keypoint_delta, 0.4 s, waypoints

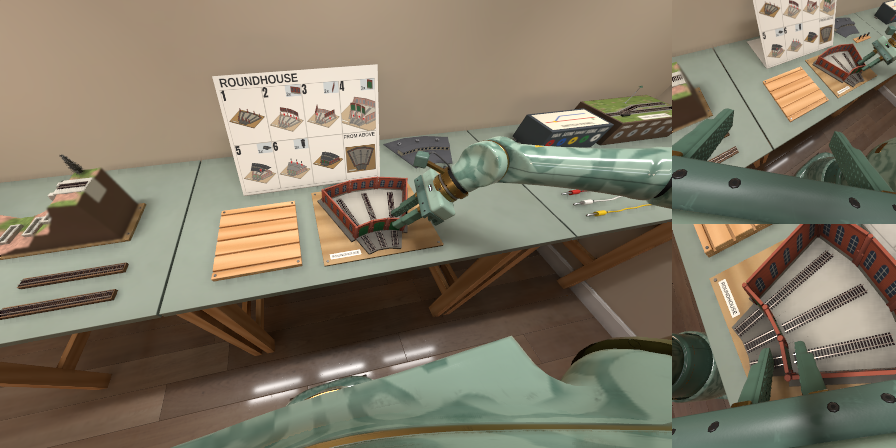R 150 417 343, -59 81 4, 7 0 100, 26. L -404 151 95, 39 64 66, 86 1 -51, 110. Base. Camera 475, 0 79 61, 100 0 0

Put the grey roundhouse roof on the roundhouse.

R518402498501499500501499500 L500500500 B500500500
